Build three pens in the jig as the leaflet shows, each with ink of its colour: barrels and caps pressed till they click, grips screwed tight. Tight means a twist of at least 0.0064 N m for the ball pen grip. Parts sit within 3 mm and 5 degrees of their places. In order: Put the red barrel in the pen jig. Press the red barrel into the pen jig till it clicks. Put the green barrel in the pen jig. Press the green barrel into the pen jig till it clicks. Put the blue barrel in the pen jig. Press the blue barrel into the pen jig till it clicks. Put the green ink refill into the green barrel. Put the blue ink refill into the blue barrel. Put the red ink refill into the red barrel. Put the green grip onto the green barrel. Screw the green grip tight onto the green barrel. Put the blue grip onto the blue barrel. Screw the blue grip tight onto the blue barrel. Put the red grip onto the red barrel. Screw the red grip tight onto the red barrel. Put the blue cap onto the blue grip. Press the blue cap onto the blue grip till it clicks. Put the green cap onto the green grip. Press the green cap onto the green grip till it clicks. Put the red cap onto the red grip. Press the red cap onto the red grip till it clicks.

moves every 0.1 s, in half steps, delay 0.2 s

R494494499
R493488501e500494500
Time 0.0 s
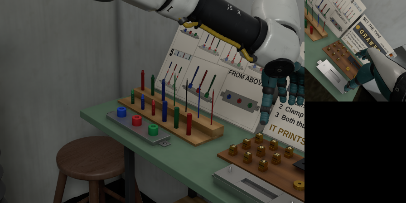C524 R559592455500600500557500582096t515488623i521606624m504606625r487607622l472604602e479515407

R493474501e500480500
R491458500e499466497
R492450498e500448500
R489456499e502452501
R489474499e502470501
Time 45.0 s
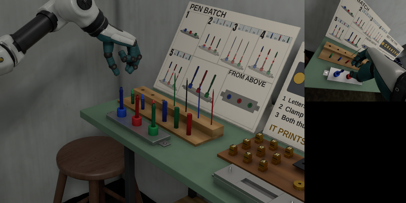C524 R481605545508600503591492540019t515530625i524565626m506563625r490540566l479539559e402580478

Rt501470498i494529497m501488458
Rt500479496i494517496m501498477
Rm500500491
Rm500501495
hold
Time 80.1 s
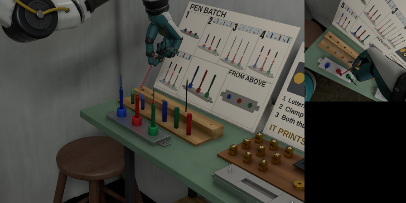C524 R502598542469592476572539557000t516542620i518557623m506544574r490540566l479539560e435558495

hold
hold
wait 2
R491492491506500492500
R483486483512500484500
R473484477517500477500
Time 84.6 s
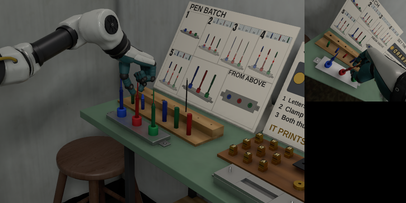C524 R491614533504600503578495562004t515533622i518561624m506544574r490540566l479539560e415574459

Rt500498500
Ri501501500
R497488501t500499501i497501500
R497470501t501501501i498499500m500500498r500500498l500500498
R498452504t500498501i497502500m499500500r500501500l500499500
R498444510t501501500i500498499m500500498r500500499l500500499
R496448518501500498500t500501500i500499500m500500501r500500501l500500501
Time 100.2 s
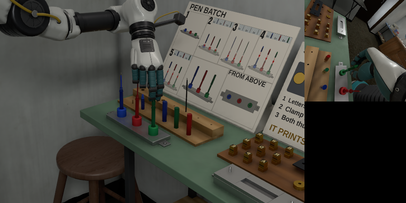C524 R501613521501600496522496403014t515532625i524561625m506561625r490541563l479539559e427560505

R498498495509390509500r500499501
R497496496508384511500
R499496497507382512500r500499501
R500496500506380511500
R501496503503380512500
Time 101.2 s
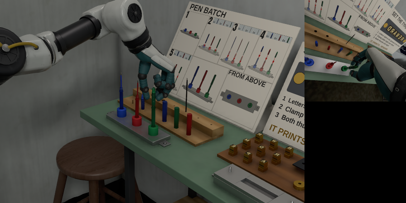C524 R501613520486599492589516542014t515533625i524561625m506561625r490540566l479539560e426567460

R498496504492396507500
R496496503490394507500
R494496504489392504500
R494496504489386499500
R493496501492382498500
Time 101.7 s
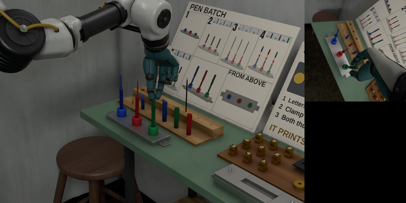C524 R501612520494597475522526594014t515533625i524561625m506561625r490540566l479539560e435560464

R494496499496380498500
R495496497498382499500
R495496496500380500500
R493496497500390500500
R495494497500428500500
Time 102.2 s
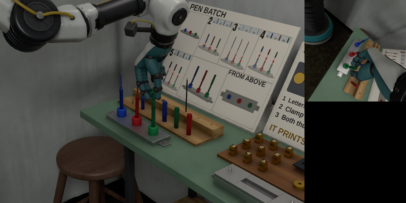C524 R502613521521595477436531570014t515533625i524561625m506561625r490540566l479539560e440556481

hold
hold
hold
Rt500502500i500499500m500499500
Rt500506500i500495500m500495500
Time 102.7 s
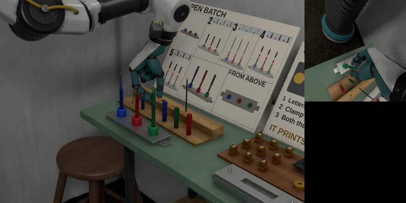C524 R502612521529595491409531529014t515533625i524561625m506561625r490540566l479539560e440554488

hold
Rt500506500i500495500m500495500
R496496498t500501500i500494500m500495500
Ri499499500m500495500
Rt501502499i499498499m500497500
Rt501510498i499497499m500500499r500500499l500500499
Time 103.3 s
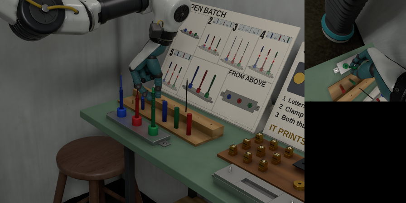C524 R502612521529595491409531529003t514537625i525556626m506555625r490540566l479539560e440554488

Rt501511497i499496499m500500499r500500497l501500497
Rt501509498i499497499
Rt501506498i499496498r500500497
R497498501500528500500r500501498l500501498
R499498502500572500500r500501498
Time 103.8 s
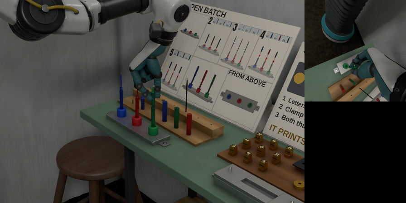C524 R502612521529595491409531529001t514539625i524556626m507555625r490540563l479539557e440554488

R499496502500606500500
R500496500501618498500m499498499
R502496501501620498500t501507498r500500499l500500499
R502498501500620500500m500497499
R502496501500618500500r500501498l500501499
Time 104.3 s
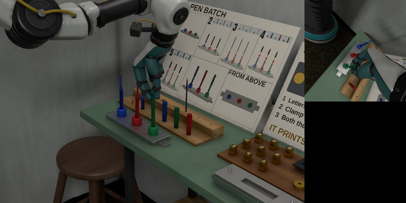C524 R502612521519595476441531574001t514539625i524556626m506555625r490541561l479540555e440556480

R502496501501616498500i499495499m500498499
R500496500501618498500
R501498498501618498500
R501498498500618500500
R501496498500618500500
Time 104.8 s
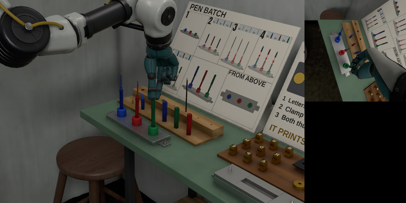C524 R502612521490595470530531590001t514539625i524556626m506554625r490542559l478541554e435561468

R499498497500622500500
R500498496500624500500
R500498496500628500500
R498496495500628500500
R495498496500630500500
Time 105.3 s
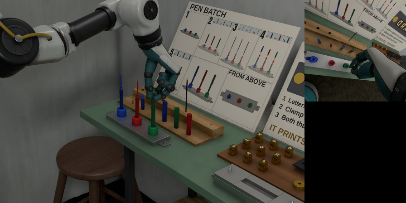C524 R501613521470595493592531523000t514539625i524555626m506554625r490542559l478541554e429566469

R495498497499630502500
R495498497499630502500
R492496498499630502500
R492496498499630502500
R494496499499600502500
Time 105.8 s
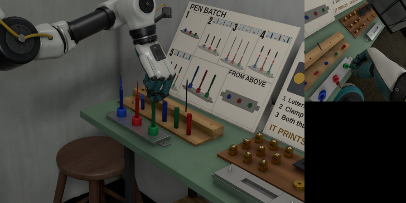C524 R502613521480595524564531430000t514539625i524555626m506554625r490542559l478541554e428567481

R496496500497554501500
hold
R496496498500500500500
hold
hold
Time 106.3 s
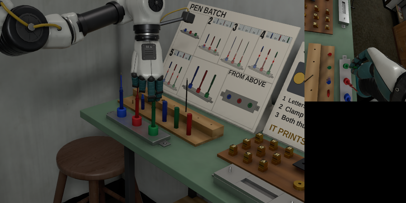C524 R502613521498595530506530405000t514539625i524555626m506554625r490542559l478541554e430563490

Ri499496498l500500499
Rt502503499i499499499m500501500r500499502l501499501
Rt501497499i500503499m500504500r500500503l501498503
Rt501494500i499505500m500506501r500500504l500500503
Rt501494500i500505500m500506501r500500504l500500503
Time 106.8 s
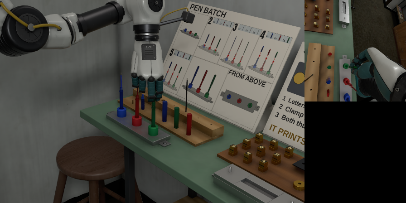C524 R502613521498595531507531405001t514539625i525555626m506554625r490542559l478541554e430563489

Ri499504500r500500502l500500502
Ri500501500r500500502
Rr500499502l500500501
R497496501500490500500l500500501
R500496500500448500500
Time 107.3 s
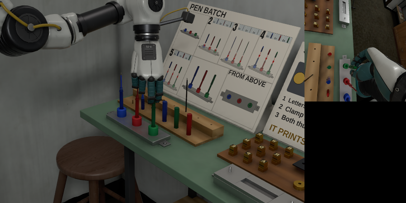C524 R501613521498595531507531405013t515533624i524561625m506561626r490541564l479540558e430563489

R502498501501404498500
R502496501501376498500
R501496503500370500500
R500496504500370500500
R500496504500370500500
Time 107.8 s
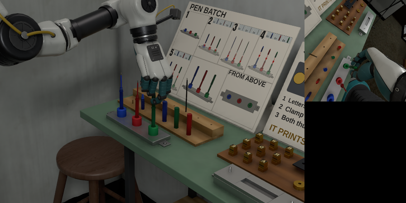C524 R502613521480595524561531427013t515533624i524561625m506561626r490540566l478540559e428566483

R497496505501370498500
R497496505501370498500
R496496505501372498500
R496496505500376500500
R496496505502380501500
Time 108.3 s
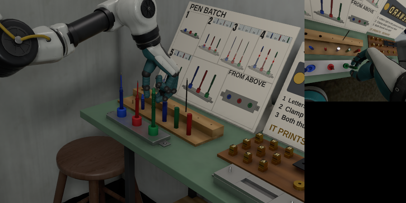C524 R501613521470595493593531520013t515533624i524561625m506561626r490540566l478540559e429567470

R496496505502380501500
R494496504500382500500
R492496503500382500500
R493496501500382500500
R494494499502382501500
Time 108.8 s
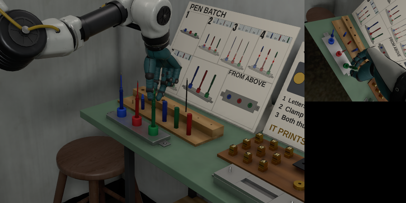C524 R501613521490595470533531589013t515533624i524561625m506561626r490540566l478540559e434562467

R492496498500382500500
R494496499500384500500
R492498498500380500500
R495496497500380500500
R494496495500388500500
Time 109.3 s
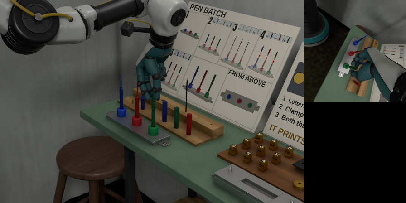C524 R502613521519595475444531577013t515533624i524561625m506561626r490540566l478540559e439557478

R495494496500426500500
hold
hold
hold
Rt500501500i500498500m500498499
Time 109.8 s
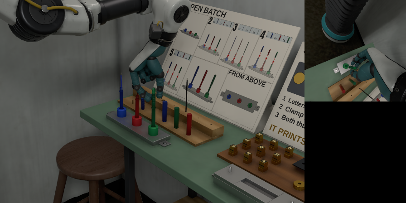C524 R502613521529595491409531529013t515533624i524561625m506561626r490540566l478540559e440554488

R497496501t500505500i500495500m500494499
Ri500495500
Rt500505500i500494500m500495500
Rt500501500i500494500m500496500
Rt500499500i499499500m500496501
Rt500503499i499497499m501500500
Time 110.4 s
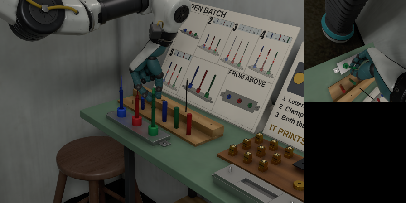C524 R502613521529595491410531529005t515536625i524556626m506556625r490540566l478540559e440554488

Rt501508498i499496498m500499499r500500499l501500499
Rm500500499r500500497l501500498
Rt501506498i499497499
Rm500499499r500500497l500500498
R496496500500528500500l500500498
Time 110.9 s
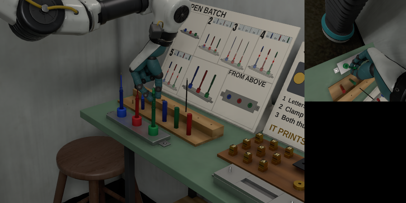C524 R502613521529595491410531529002t515537625i524554626m506554625r490540565l479540558e440554488

R497496501500572500500i499496499r500501498
R499496502500606500500
R502496501500618500500
R502496501500620500500r499500499l500501499
R502496501501620498500t501506498
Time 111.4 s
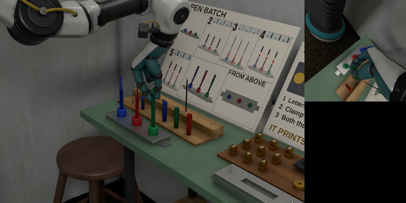C524 R502613521524595480427531561002t515537624i524555626m506554625r490541561l479540555e440556483

R502496501501618498500r500501498l500501499
R502496501501618498500i499496498
R503496499501618498500l500500499
R501496498501618498500
R501496498500618500500
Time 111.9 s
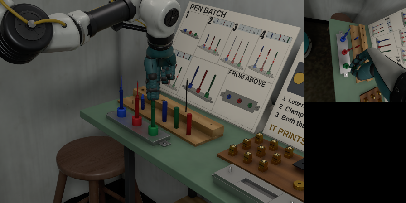C524 R502613521496595469511531594002t515538624i524554626m506554625r490542560l478541554e436560470

R501496498500620500500
R499496497500622500500
R497496496500622500500
R498496495500626500500
R498496495500628500500
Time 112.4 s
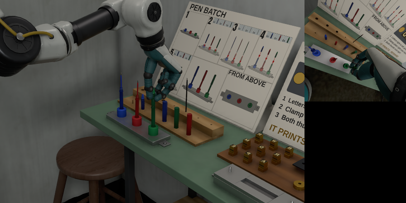C524 R501613520472595487586531541002t515538624i524555626m506554625r490542559l478541554e430565468

R497496496498632499500
R495496497498630499500
R495496497499630502500
R493496497499630502500
R492496498499628502500
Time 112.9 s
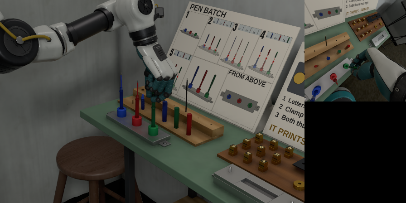C524 R501613521475595518578531445001t515538624i524555626m506554625r490542559l478541554e427568478

R492496498499600502500
R496496500500554500500
hold
Rt501504499m500499500
Rl501500501
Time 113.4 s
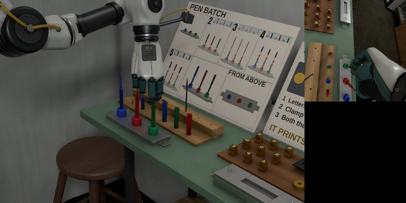C524 R502613521498595531507531405001t515538624i524555626m506554625r490542559l478541554e430564489

Ri499497499r500500501
Rt500502500i499499500m500501500r500500502l500500502
Rt500498500i500503500m500504500r499500503l500500503
Rt500496500i500506500m500506500r499501503
Rt500495500i500507500m500506500r500500502
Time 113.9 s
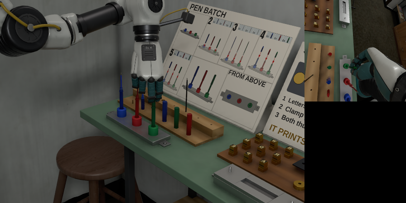C524 R502613521498595531507531405003t515537624i524555626m506555625r490542561l478541555e430564489

R496496498i500505499r500500502l500500502
Rt500498500i500501499
Ri500499500l500499501
R498496499500490500500r500499501
R500496500500448500500
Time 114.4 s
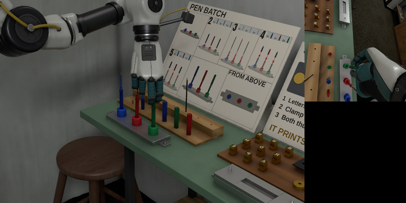C524 R502613521498595531507531405014t515532624i524561625m506561625r490542564l478540558e430564489

R502496501500404500500r500499501l501499501
R502496501500376500500r500499501
R501496503500370500500
R500496504500370500500
R499496506501370498500
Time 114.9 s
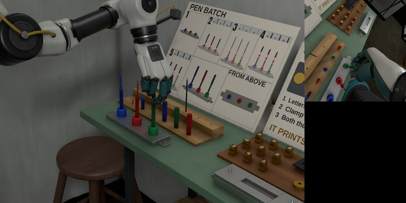C524 R502613521480595524561531427014t515532624i524561626m506561625r490541565l479539560e428566483

R497496505501372498500
R497496505501372498500
R496496505500372500500
R496496505500374500500
R494496504502378501500
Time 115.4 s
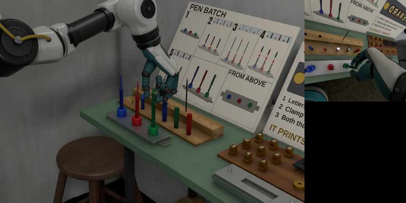C524 R502613521470595493593531520014t515532624i524561626m506561625r490540566l479539560e429567471

R496496505502382501500
R494496504502382501500
R492496503500384500500
R493496501500384500500
R494496499500384500500
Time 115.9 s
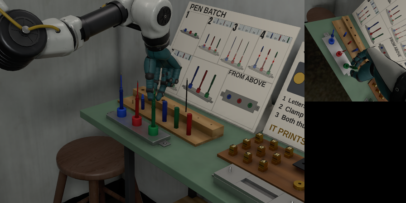C524 R501613521489595471532531589014t515532624i524561626m506561625r490540566l479539560e434562468

R494496499502382501500
R494496499502382501500
R492496498500380500500
R494496495500378500500
R494496495500388500500
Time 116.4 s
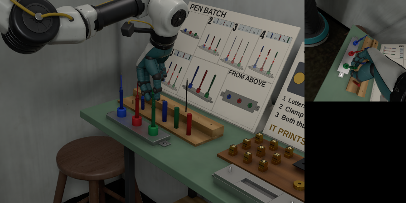C524 R502613521518595475444531577014t515532624i524561626m506561625r490540566l479539560e439557478

R495494496500428500500
hold
hold
hold
R497496501i500498500m500499500
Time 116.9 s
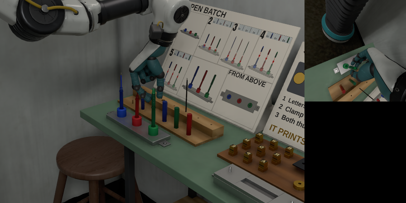C524 R502613521529595491409531529014t515532624i524561626m506561625r490540566l479539560e440554488

Rt500504500i500494500m500496500
hold
Rt500504500i500494499m500495500
Rt500504500i500494499m500495500
Rt501500500i499499499
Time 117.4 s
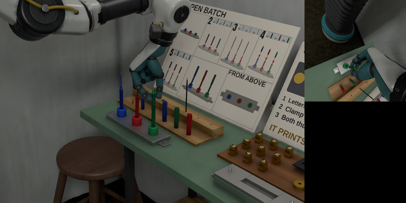C524 R502613521529595491409531529007t515535624i524556626m506558625r490540566l479539560e440554488

Rt500499500i499500500m500495500
Rt501503499i499498499m500499499
Rt500507498i499495499m500499499r500500498l500501498
Rt500506498i499496499m500501499r500500497l500500497
Rt500505499
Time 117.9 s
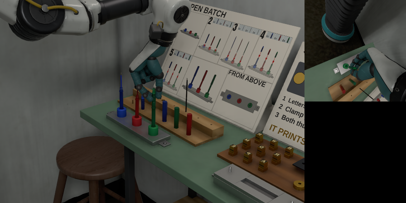C524 R502613521529595491409531529003t515536624i524554625m506554625r490540566l479539560e440554488

R497496501500528500500m500499499r500500497l500500498
R499496502500572500500r500501498
R499496502500606500500r500501498l500501498
R500496500501620498500
R500496500501618498500t500505499
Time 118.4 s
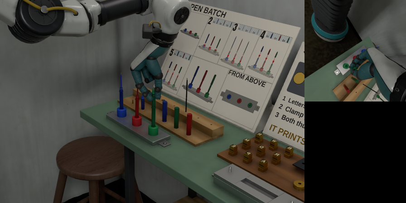C524 R502613521525595482422531554002t515537624i524554626m506555625r490541561l478539556e440555486

R502496501500618500500m500498499r500500499
R502496501500618500500t501506498l501501499
R502498501501620498500i499496499m500497499r500501499
R501498498501616498500
R501496498501618498500
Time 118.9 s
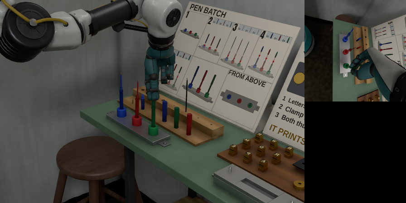C524 R502613521499595469503532595002t514537624i524554626m506555625r490541560l479540554e437559472

R501496498500618500500
R499498497500620500500
R500498496500620500500
R498498495500626500500
R498498495500628500500
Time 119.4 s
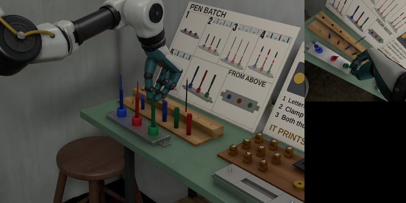C524 R502613521474595484580531551002t515537624i524554626m506555625r490542560l479541554e432564467

R497496496500630500500
R495496496498630499500
R495496497497630501500
R495498497499632502500
R494496499499630502500
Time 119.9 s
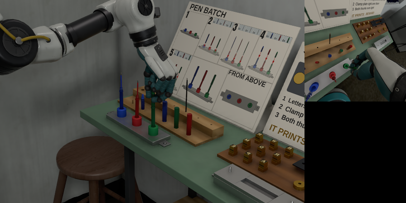C524 R501613520474595516583531454002t515537624i524554626m506555625r490542560l479541554e427568475

R492496498499630502500
R492496498499600502500
R494496499500554500500
hold
Rt500504499i500497499m500499500
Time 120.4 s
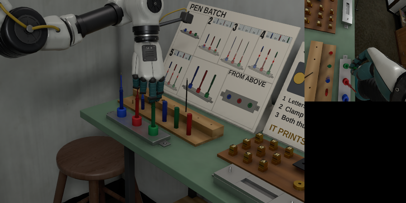C524 R502613521497595531509531405002t515537624i524553626m506554625r490542560l479541554e430564489

hold
Rt500503499i500498499
Rt500501500i499500500m500499500
Rt500499500i500502500m500501500
Rt500497500i500504500m500503500
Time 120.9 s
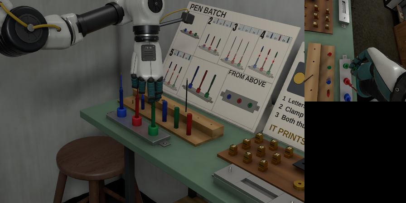C524 R501613521498595531506531405002t514537624i524553626m506555625r490542560l479541554e430564489

Rt500495500i500505500m500505500
Rt500496500i500504500
R498496499t500499500i499504500r500500501l500500501
Rt501501500m500501500r500500502l500499502
R498496499500488500500m500501500r500500503l500499504
